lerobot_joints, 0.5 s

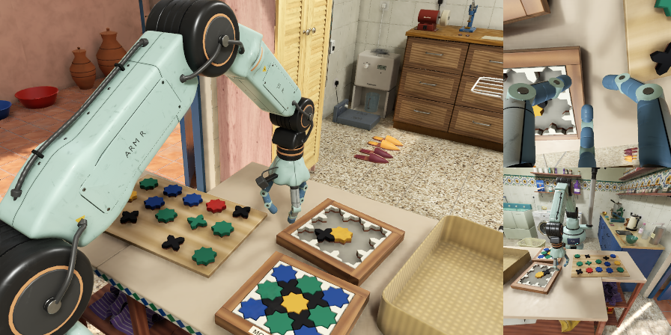R joints 11 43 81 2 48 -51, 563 -108 71, 0 0 -100, 78 63 0, 46, tips 0 -31 147, 27 15 146, -27 16 147. Torso joints 285. Base. Camera -229 -378 641, 80 37 -48, 42 -91 0
{"j1.pos": 10.6, "j2.pos": 42.8, "j3.pos": 81.5, "j4.pos": 1.9, "j5.pos": 48.4, "j6.pos": -50.9, "grip.pos": 33, "thumb_x.pos": 0.0, "thumb_y.pos": -31.2, "thumb_z.pos": 146.5, "index_x.pos": 26.9, "index_y.pos": 15.4, "index_z.pos": 146.4, "middle_x.pos": -26.9, "middle_y.pos": 15.8, "middle_z.pos": 146.7, "t1.pos": 284.6, "forward.pos": 0.0, "left.pos": 0.0, "turn_left.pos": 0.0}

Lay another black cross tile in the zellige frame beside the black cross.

{"j1.pos": 0.2, "j2.pos": 42.5, "j3.pos": 83.7, "j4.pos": 0.4, "j5.pos": 46.6, "j6.pos": -19.3, "grip.pos": 33, "thumb_x.pos": 0.0, "thumb_y.pos": -31.2, "thumb_z.pos": 146.6, "index_x.pos": 27.3, "index_y.pos": 15.5, "index_z.pos": 146.5, "middle_x.pos": -27.1, "middle_y.pos": 15.8, "middle_z.pos": 146.8, "t1.pos": 284.6, "forward.pos": -0.1, "left.pos": -0.2, "turn_left.pos": 0.0}
